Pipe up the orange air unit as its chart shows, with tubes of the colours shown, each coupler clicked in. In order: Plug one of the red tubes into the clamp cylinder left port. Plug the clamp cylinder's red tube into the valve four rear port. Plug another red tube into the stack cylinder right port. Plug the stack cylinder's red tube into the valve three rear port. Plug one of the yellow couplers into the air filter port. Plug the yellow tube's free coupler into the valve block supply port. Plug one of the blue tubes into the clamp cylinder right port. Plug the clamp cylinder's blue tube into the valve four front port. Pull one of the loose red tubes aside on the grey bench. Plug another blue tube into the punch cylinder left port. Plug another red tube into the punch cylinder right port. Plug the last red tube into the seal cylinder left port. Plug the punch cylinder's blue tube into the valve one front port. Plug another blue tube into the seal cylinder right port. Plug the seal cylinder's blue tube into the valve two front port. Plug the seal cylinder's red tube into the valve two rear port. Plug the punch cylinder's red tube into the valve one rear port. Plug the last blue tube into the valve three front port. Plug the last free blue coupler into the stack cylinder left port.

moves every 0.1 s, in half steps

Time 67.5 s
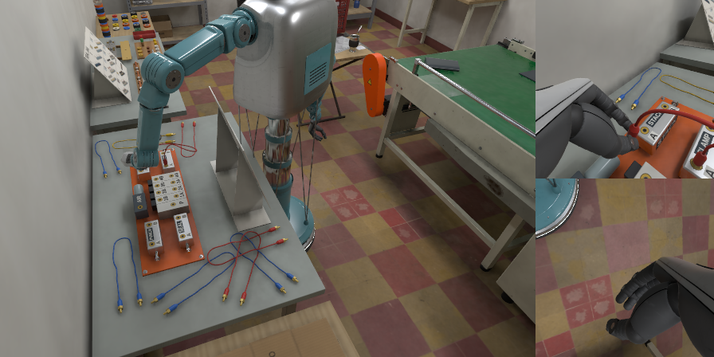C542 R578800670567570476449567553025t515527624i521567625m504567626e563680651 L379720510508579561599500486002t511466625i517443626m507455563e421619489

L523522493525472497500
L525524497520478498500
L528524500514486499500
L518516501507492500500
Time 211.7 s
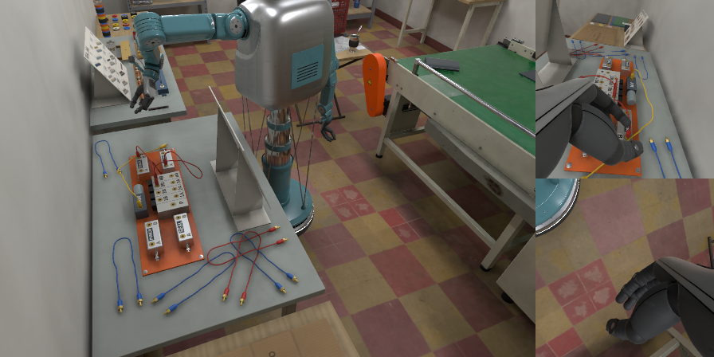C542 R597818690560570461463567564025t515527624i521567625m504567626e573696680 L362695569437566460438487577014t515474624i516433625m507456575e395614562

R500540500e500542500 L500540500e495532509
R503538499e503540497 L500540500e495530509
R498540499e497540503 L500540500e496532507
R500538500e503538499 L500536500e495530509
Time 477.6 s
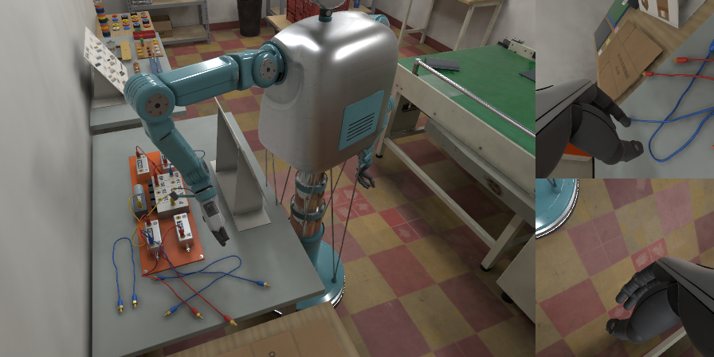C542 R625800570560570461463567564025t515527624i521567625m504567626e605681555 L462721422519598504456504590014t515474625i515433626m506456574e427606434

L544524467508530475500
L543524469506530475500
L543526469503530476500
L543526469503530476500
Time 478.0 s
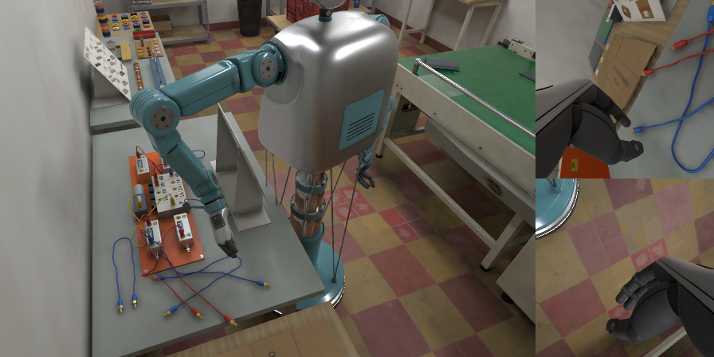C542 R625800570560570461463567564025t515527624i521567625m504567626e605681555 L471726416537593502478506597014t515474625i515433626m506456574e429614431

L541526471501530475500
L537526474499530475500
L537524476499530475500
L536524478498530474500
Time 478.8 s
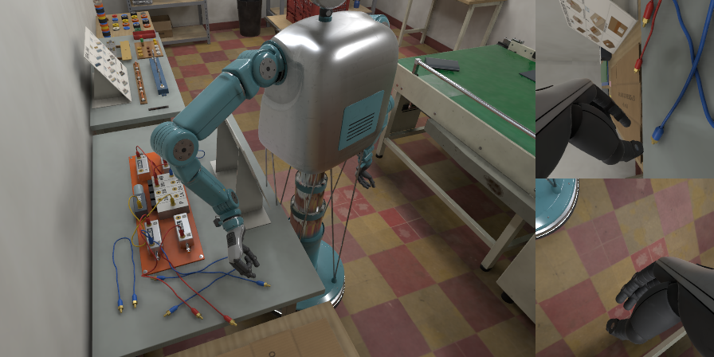C542 R625800570560570461463567564025t515527624i521567625m504567626e605681555 L487736405564573477524509597014t515474625i515433626m506456574e438635428

L525528481495514490500
L516518488
L506506495499502497500
hold
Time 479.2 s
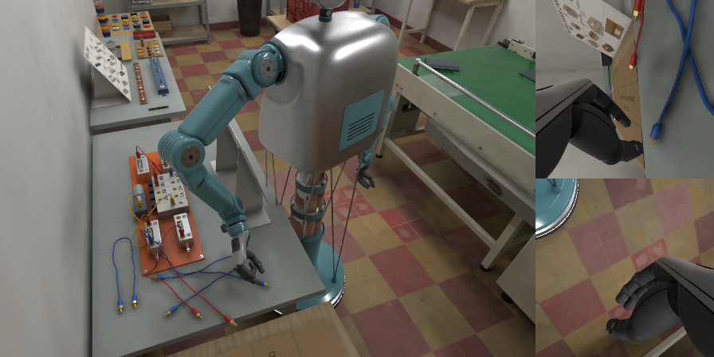C542 R625800570560570461463567564025t515527624i521567625m504567626e605681555 L490739403566570473529510595014t515474625i515433626m506456574e441641429

L500500500500500500500
hold
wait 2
L502516501
L504530499
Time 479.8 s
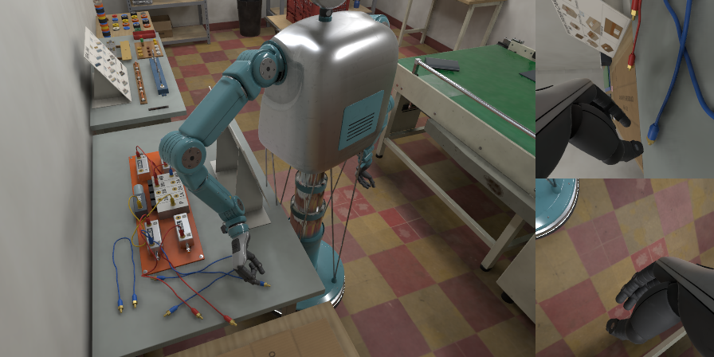C542 R625800570560570461463567564025t515527624i521567625m504567626e605681555 L490741403566570473528510595014t515474625i515433626m506456574e442642429

L507538498
L509534497e512530510
L507526498
L503518499t500496500i500504500
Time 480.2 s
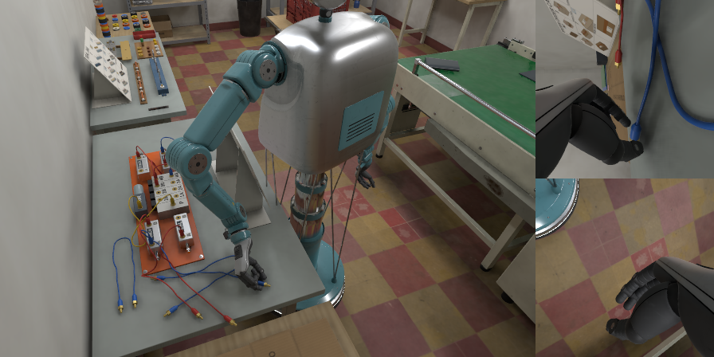C542 R625800570560570461463567564025t515527624i521567625m504567626e605681554 L491747402566570473528510595014t515474625i515433626m506456574e444648430

L500514500500498500500t500494500i500506500
L500512500t501494500i500506500
L498510499t503494500i501506500
Lt505494500i501506500
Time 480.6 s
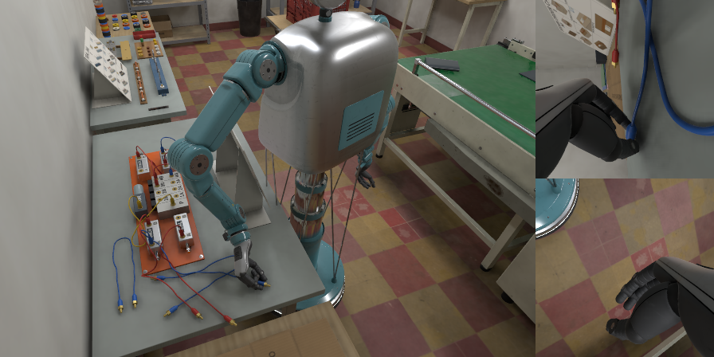C542 R625800570560570461463567564025t515527624i521567625m504567626e605681554 L491748402566570473528510596006t510469625i515439626m506456574e445649431

Lt505493500i501507500
Lt504493500i501508500
Lt504495499i501506498
Lt505489496i502511495m500500498
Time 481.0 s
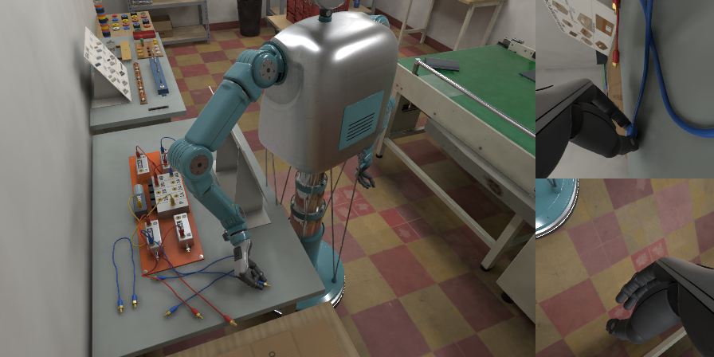C542 R625800570560570461463567564025t515527624i521567625m504567626e605681554 L491748402566570473528511596002t511466625i515441627m506456574e445649431

L502502501t505484494i503517493m500500497
L501492503t505484494i503519492m500500497
L501474503i503519493m500500497
L501458498t504486496i503515495m500500497
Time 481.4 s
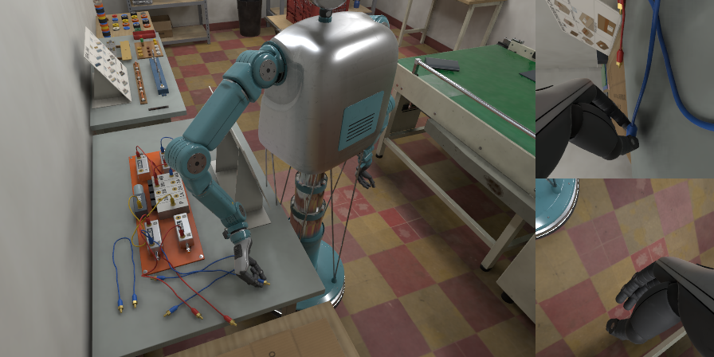C542 R625800570560570461463567564025t515527624i521567625m504567626e605681554 L492745402566570474527510596001t512466624i516443626m507456570e444647430

L501448498t503491498i502510497m500500497
L500444500t502492498i501508497m500500497
L500452500500500500500m500500497
L500466500t502490497i501509497m500500497
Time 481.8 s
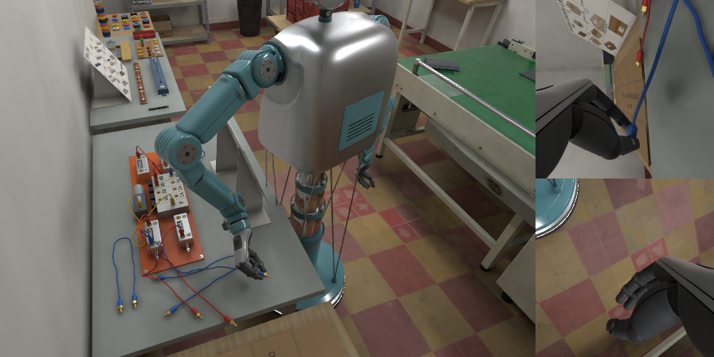C542 R625800570560570461463567564025t515527624i521567625m504567626e605681554 L491735402566571473528510596002t513466625i516442626m507456566e439639428

L500482500t501491498i501508498m500500497
hold
hold
hold
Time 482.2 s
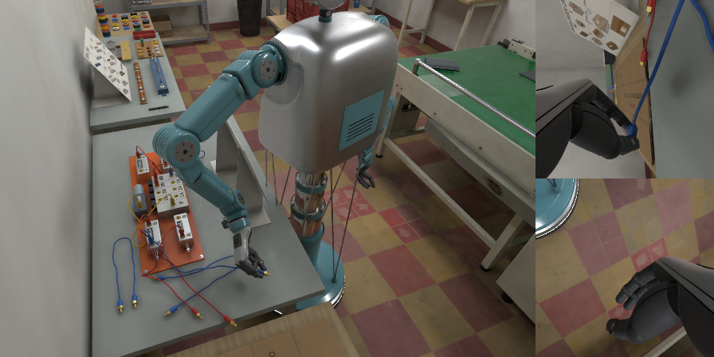C542 R625800570560570461463567564025t515527624i521567625m504567626e605681554 L491733402566570473528510596002t512466625i516442626m507456564e439637428

hold
hold
L490478491501492503500
L481452481501482504500
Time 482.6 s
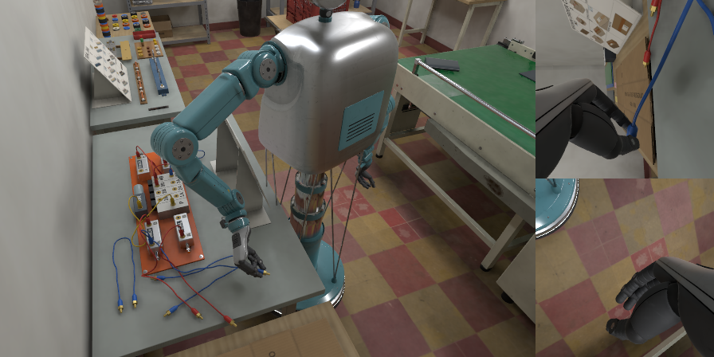C542 R625800570560570461463567564025t515527624i521567625m504567626e605681554 L490730401566571476524510597002t512466625i516442626m507456564e438635428

L470428470502474507500i502510497
L461416463503472511500i501509497
L454410459502472515500t502489497i502510497m500499499
L450412457501474517500t502488496i502512496
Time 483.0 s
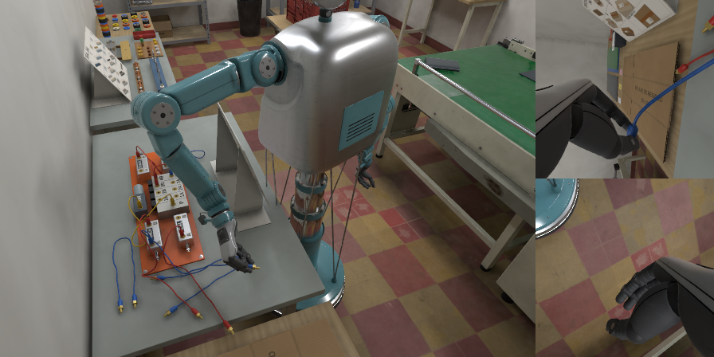C542 R625800570560570461463567564025t515527624i521567625m504567626e605681554 L482713394562578490504510599002t512466625i516443626m507455564e430614430

L447418454503478518500t501489497i502510497
L441424452502484520500t501491497i501508497
L436430451501490523500
L433434452499496525500
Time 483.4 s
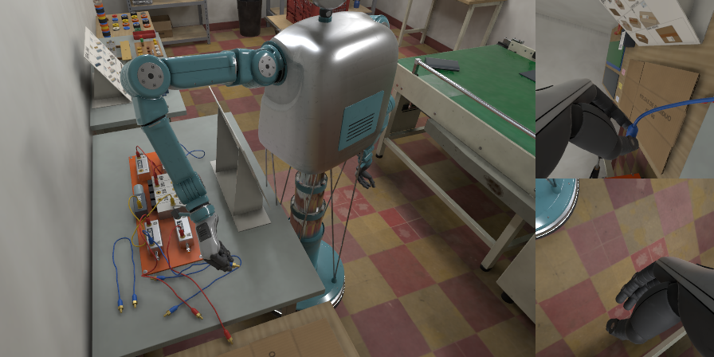C542 R625800570560570461463567564025t515527624i521567625m504567626e605681554 L469698384550587497492508599002t511466624i516443626m507455563e425596437

L431438453500500527500
L428440455499504529500
L428444461500508534500
L430448468499508535500
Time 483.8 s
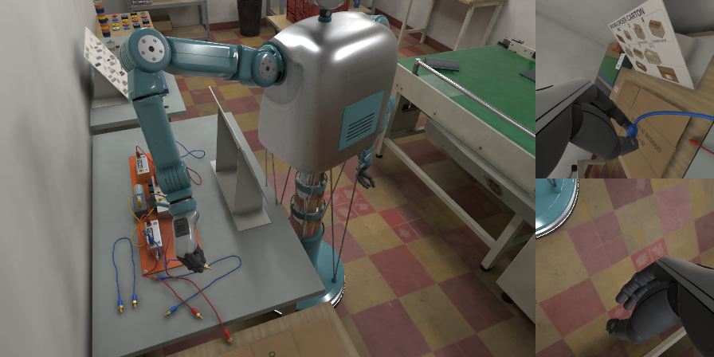C542 R625800570560570461463567564025t515527624i521567625m504567626e605681554 L453686376530595496494507600002t511466624i516443626m507455563e427584441

L432452477501508536500
L432454483501508536500
L434456496501508538500
L435458507501508538500
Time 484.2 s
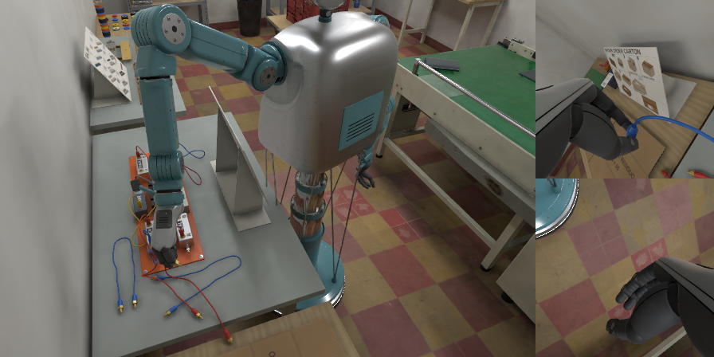C542 R625800570560570461463567564025t515527624i521567625m504567626e605681554 L438677373503600495498505600002t511466624i516443626m507455563e440569435

L437460522501504538500
L441464536503502537500
L455474538504502528500
L470484528502500520500
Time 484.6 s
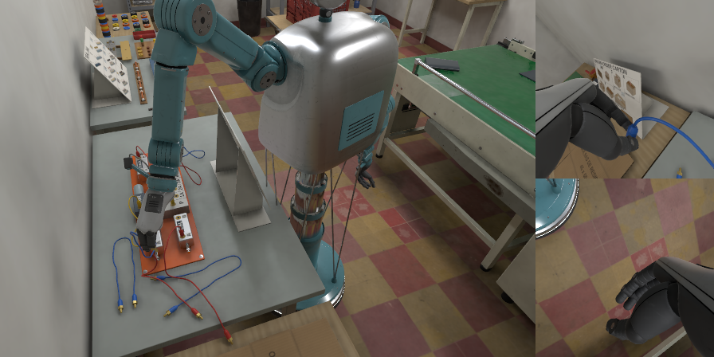C542 R625800570560570461463567564025t515527624i521567625m504567626e605681554 L426670380481598497499503600002t511466624i516443626m507455563e454560431

L485492516501498511500
hold
hold
Lt503491498
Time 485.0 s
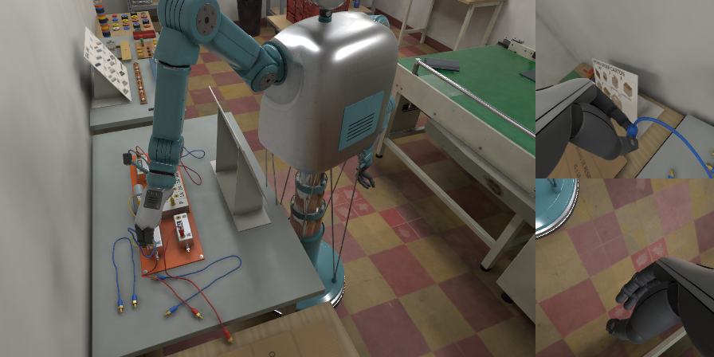C542 R625800570560570461463567564025t515527624i521567625m504567626e605681554 L424669381477597497498503600002t511466624i516443626m507455563e456559430

hold
hold
hold
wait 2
L492496512499498510500
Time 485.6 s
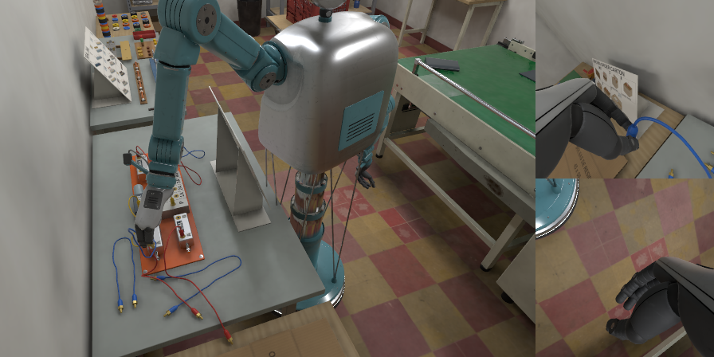C542 R625800570560570461463567564025t515527624i521567625m504567626e605681554 L425669381477597497498503600002t512466624i516443626m507455563e456559430

L483490528500494519500
L478488543502490528500
L476488551501486532500
L474490557500482534500
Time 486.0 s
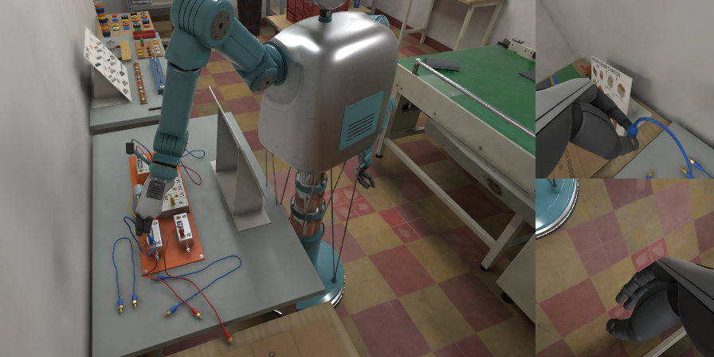C542 R625800570560570461463567564025t515527624i521567625m504567626e605681554 L420667389461592495491501600002t512466624i516443626m507455563e464559426

L476492557498482533500
L478494558496480532500e496526478
L480496563496478532500
L479500569495476530500t502489497i501510497
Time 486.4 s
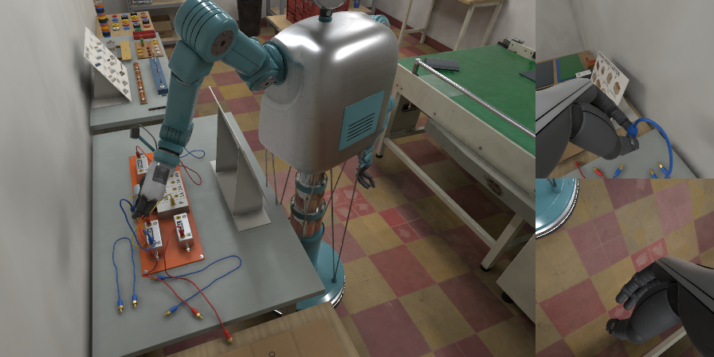C542 R625800570560570461463567564025t515527624i521567625m504567626e605681555 L414665401442580486476500597002t512466624i516443626m507455563e465564422

L479502573494474527500t502488496i501511496
L478504583493472521500t503486496i502513496
L477506595495470515500t503485495i502515495
L477510602499472502500t504484495i503516494
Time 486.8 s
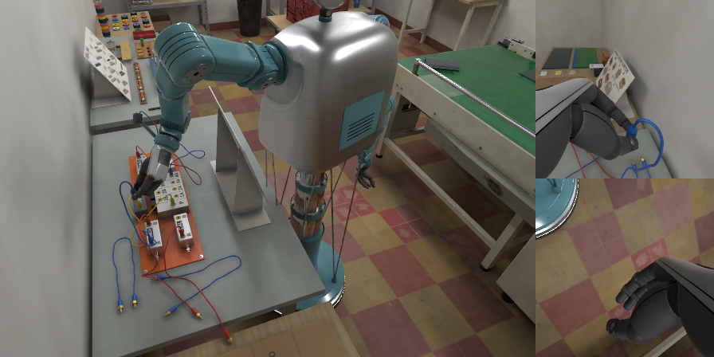C542 R625800570560570461463567564025t515527624i521567625m504567626e605681555 L410665418434569470457498590002t511466624i516443626m507455563e451577420

L479514602505474489500t503483494i503517493
L482518593511476478500
L485520583515480473500i503516494
L487522576517482472500
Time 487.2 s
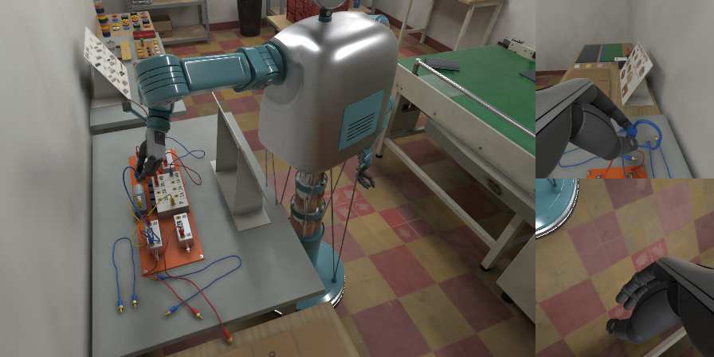C542 R625800570560570461463567564025t515527624i521567625m504567626e605681555 L406669437450579465442499581001t510466624i516443626m507455563e438592424

L491524570519484472500
L494526567521484473500
L494532567521482473500t506484495
L496542572520480477500
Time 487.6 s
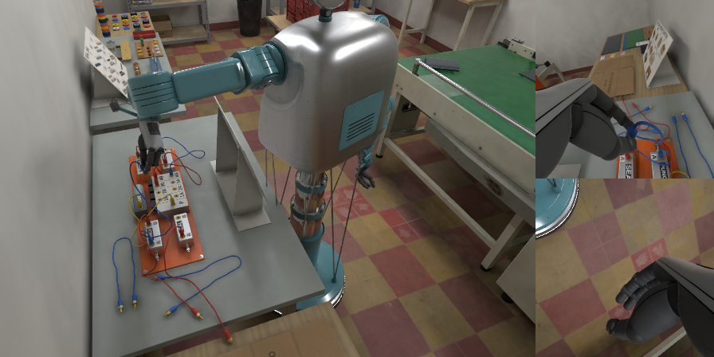C542 R625800570560570461463567564025t515527624i521567625m504567626e605681555 L406675452471592472432501573001t510465624i518443626m507455563e430602430

L498552579516478482500t506485495i500514494
L504562581509476490500t506484495i501516494
L509570580503474499500t506488497i501511496m500500499
L513580573496474505500t505492498i501508497
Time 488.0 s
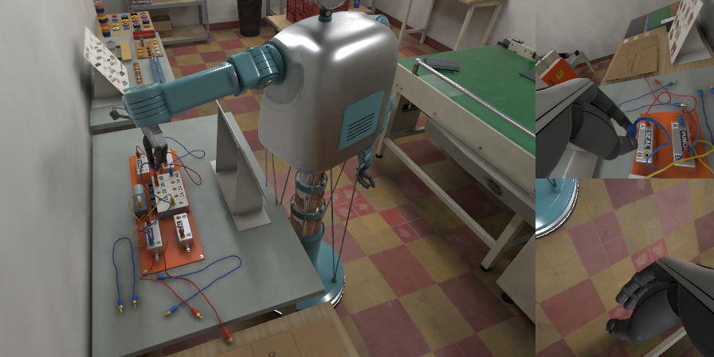C542 R625800570560570461463567564025t515527624i521567625m504567626e605681555 L407688469484595475420502560001t512465624i516443626m507455563e423616441

L515586565489474509500e478570571
L518590558483476514500t503490497i501510497
L518588552478476516500t502488496i502511496
L519584539474478517500t501486496i502513496
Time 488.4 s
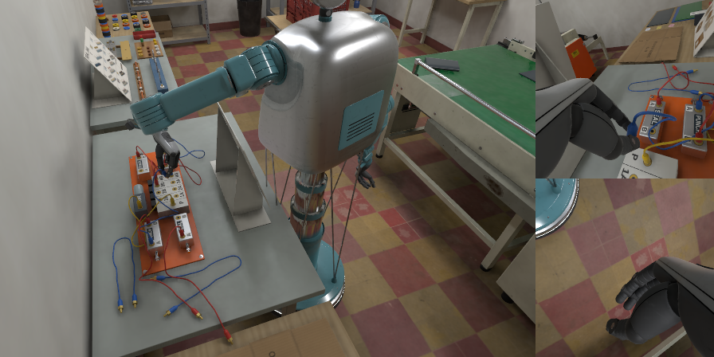C542 R625800570560570461463567564025t515527624i521567625m504567626e605681555 L410706481482590460410502544002t513466624i516442626m507455562e419632457

L517576533472480516500t502485496i503515495
L516570528472482514500t502483495i503516494
L515566526472484514500i503517493
L511552520476488511500
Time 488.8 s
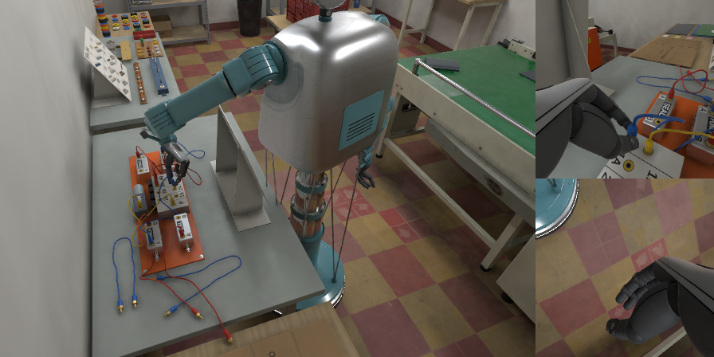C542 R625800570560570461463567564025t515527624i521567625m504567626e605681555 L414721486480577440405500531001t512465624i517443626m507455562e422646473

L507534513483492507500t503483494
L503516505492496504500
Lt504488496i501511496
L499500502t504492498i500507498
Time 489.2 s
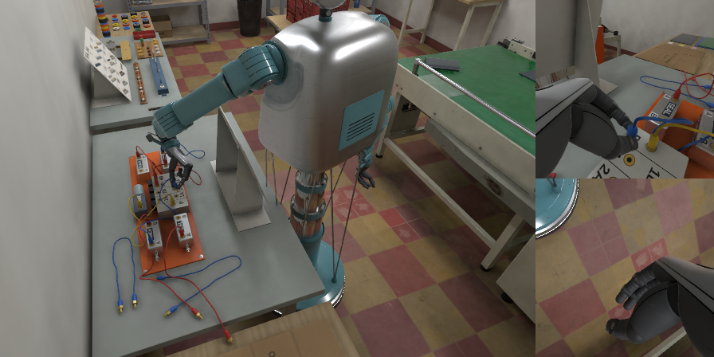C542 R625800570560570461463567564025t515527624i521567625m504567626e605681555 L415725488480572433404499527001t511466624i517443626m507455562e425650480

Lm500500501
hold
L500500500
hold
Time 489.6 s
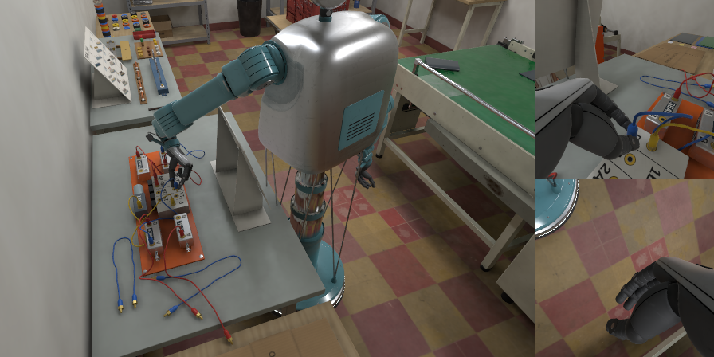C542 R625800570560570461463567564025t515527624i521567625m504567626e605681555 L415725488480572433404499528002t513466624i516442626m507455563e425650480

L500502500t502490497i501510497
L496510501499500502500t502489497i501511496
L492520504
L491524503499500502500
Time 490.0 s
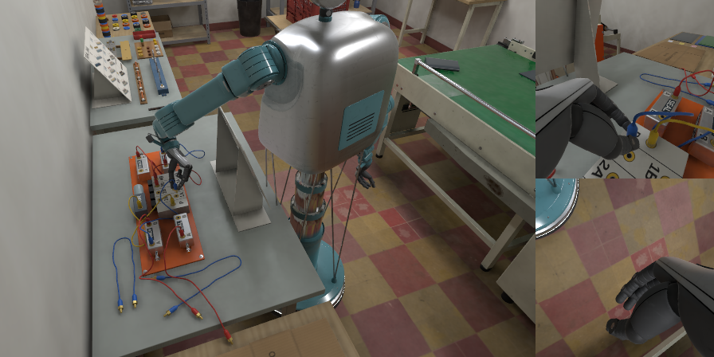C542 R625800570560570461463567564025t515527624i521567625m504567626e605681555 L414727488479571433404498527002t513466624i516443626m507455563e426651482

L492520504501500503500
L495512503
hold
hold
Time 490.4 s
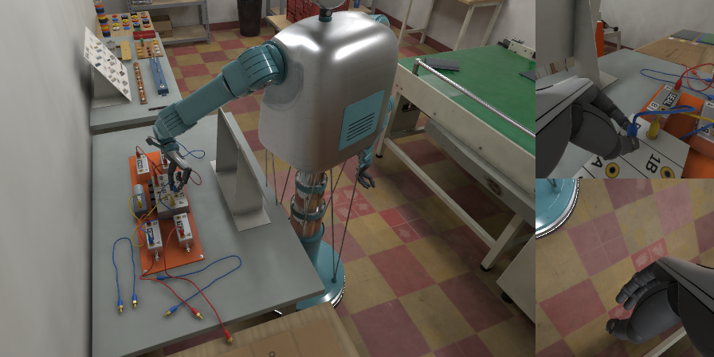C542 R625800570560570461463567564025t515527624i521567625m504567626e605681555 L413730489479572433404497527002t513466624i516443626m507455563e427653485

hold
L498502499
L499506497
L500508500
L500510500t501488497
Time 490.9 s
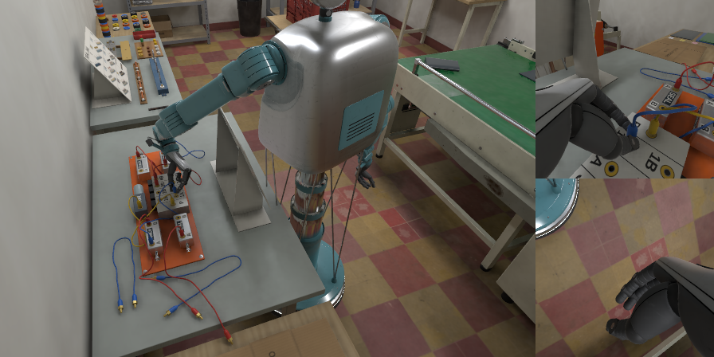C542 R625800570560570461463567564025t515527624i521567625m504567626e605681555 L412731489479571433404497527002t512466624i516443626m507455563e427653485

L500510500
L500508500
L500508500
L500510500t502486496i502513496
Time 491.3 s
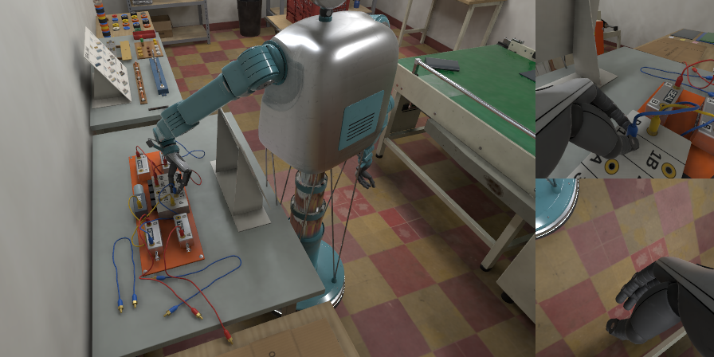C542 R625800570560570461463567564025t515527624i521567625m504567626e605681555 L412732489479571433404497527002t512466625i516443626m507455563e428654487

L500510500t502484495i503514495
L498510499t502482494i503517494
Lt502480493i503519493
L501506498t502479492i503520492
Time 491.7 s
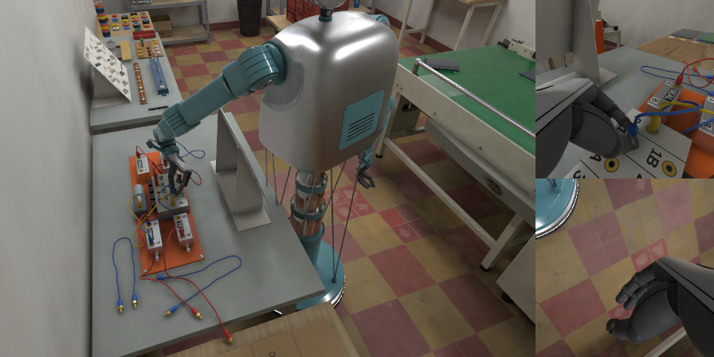C542 R625800570559570461463567564025t515527624i521567625m504567626e605681555 L412733489479571433404497527001t512465624i517443626m507455563e429655488

Lt502478491i503521490
Li500521491
Lt502479492
hold
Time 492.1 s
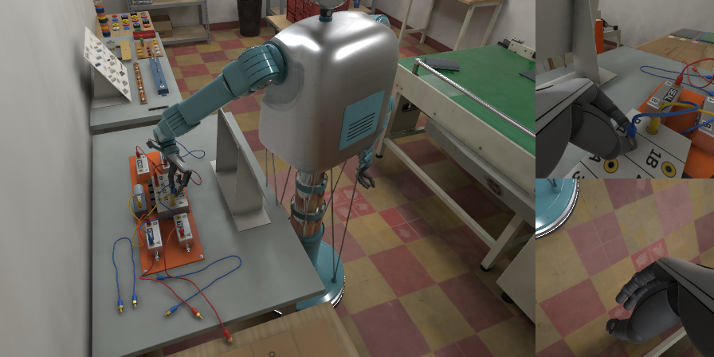C542 R625800570559570461463567564025t515527624i521567625m504567626e605681555 L412733489478571433404496527001t510465624i516443626m507455563e429655488

Lt506479492i504521491
L500508500t507469486i506530484
L502512501t508463482i507535480
L502514501t508463481i507535479
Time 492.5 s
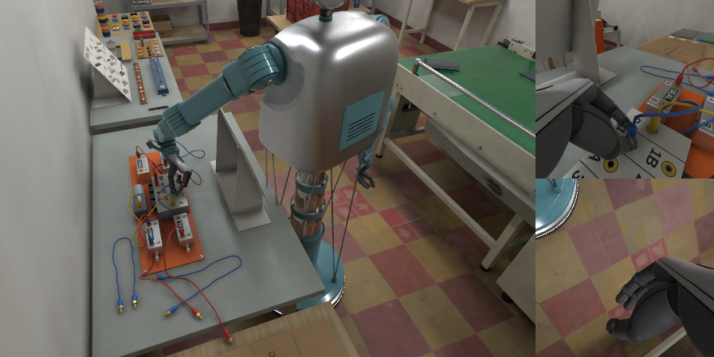C542 R625800570559570461463567564025t515527624i521567625m504567626e605681555 L412734489478571433404497527000t511465624i517444626m507455563e429655488

L502518501
L502520501
L503518499
L503514499
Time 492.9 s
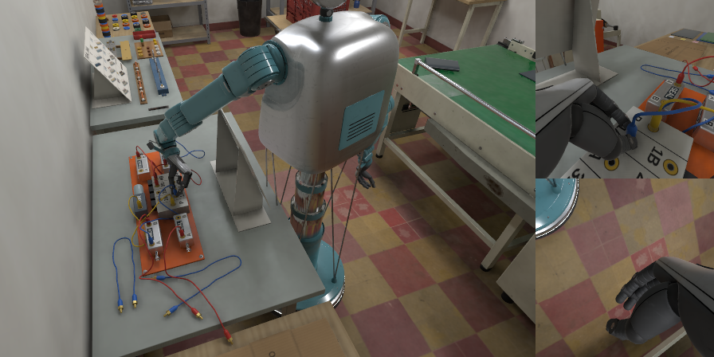C542 R625800570559570461463567564025t515527624i521567625m504567626e605681555 L412735489478571433404496527000t511464624i517444626m507455563e430656490

L501514498
L499514497
L498514499
hold
